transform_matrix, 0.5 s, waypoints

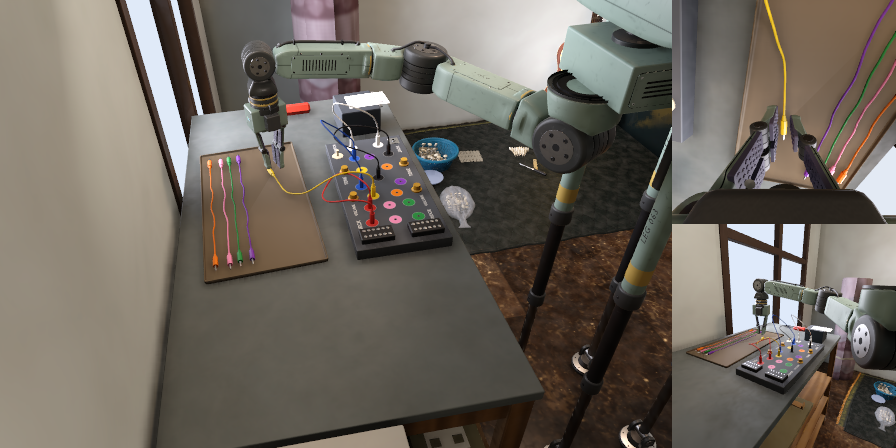R 787 -315 61, 0 1 -100, 95 31 0, 15. Base. Camera 782 781 728, -10 -77 -63, -98 17 -5
matrix: -0.315 0.949 0.002 0.787 0.949 0.315 0.005 -0.315 0.005 0.003 -1.000 0.061; gripper: 0.015
base: 0.000 0.000 0.000

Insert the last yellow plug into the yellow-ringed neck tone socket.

matrix: -0.315 0.949 0.000 0.794 0.949 0.315 -0.002 -0.334 -0.002 -0.001 -1.000 0.022
